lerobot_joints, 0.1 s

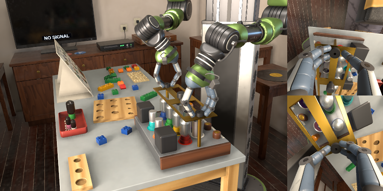R joints -4 -26 117 38 -105 73, 263 -144 180, 0 0 -100, 44 -90 0, 20, tips 0 -19 146, 12 18 147, -12 19 147. L joints -19 -6 101 16 -59 154, 458 66 179, -1 1 -100, 76 -65 -1, 25, tips 0 24 145, 12 -18 146, -12 -18 147. Torso joints 824. Base. Camera 1225 349 570, -78 -50 -38, -52 85 -6
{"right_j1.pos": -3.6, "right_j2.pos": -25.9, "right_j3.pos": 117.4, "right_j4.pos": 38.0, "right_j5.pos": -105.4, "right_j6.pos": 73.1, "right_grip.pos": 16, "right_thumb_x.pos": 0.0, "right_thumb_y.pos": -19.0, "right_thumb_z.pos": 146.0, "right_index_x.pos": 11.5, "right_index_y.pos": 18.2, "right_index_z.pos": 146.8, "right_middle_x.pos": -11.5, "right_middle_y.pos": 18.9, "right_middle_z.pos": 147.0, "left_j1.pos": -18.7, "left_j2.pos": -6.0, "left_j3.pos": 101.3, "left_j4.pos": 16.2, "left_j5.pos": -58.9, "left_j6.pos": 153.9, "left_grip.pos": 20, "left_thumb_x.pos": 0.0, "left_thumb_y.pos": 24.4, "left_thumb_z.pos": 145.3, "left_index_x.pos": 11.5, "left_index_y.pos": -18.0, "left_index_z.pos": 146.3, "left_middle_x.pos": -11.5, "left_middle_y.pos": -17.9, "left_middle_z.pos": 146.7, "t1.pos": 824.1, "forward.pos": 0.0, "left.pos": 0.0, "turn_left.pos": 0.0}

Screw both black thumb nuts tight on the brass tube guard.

{"right_j1.pos": -2.2, "right_j2.pos": -32.1, "right_j3.pos": 120.8, "right_j4.pos": 39.7, "right_j5.pos": -83.0, "right_j6.pos": 96.3, "right_grip.pos": 3, "right_thumb_x.pos": 0.0, "right_thumb_y.pos": -5.0, "right_thumb_z.pos": 140.0, "right_index_x.pos": 11.5, "right_index_y.pos": 7.2, "right_index_z.pos": 142.8, "right_middle_x.pos": -11.5, "right_middle_y.pos": 7.9, "right_middle_z.pos": 142.9, "left_j1.pos": -13.6, "left_j2.pos": -2.1, "left_j3.pos": 97.2, "left_j4.pos": 35.3, "left_j5.pos": -75.9, "left_j6.pos": 116.4, "left_grip.pos": 7, "left_thumb_x.pos": 0.0, "left_thumb_y.pos": 12.4, "left_thumb_z.pos": 141.3, "left_index_x.pos": 11.5, "left_index_y.pos": -10.0, "left_index_z.pos": 143.3, "left_middle_x.pos": -11.5, "left_middle_y.pos": -9.9, "left_middle_z.pos": 143.7, "t1.pos": 824.0, "forward.pos": 0.0, "left.pos": 0.0, "turn_left.pos": 0.0}
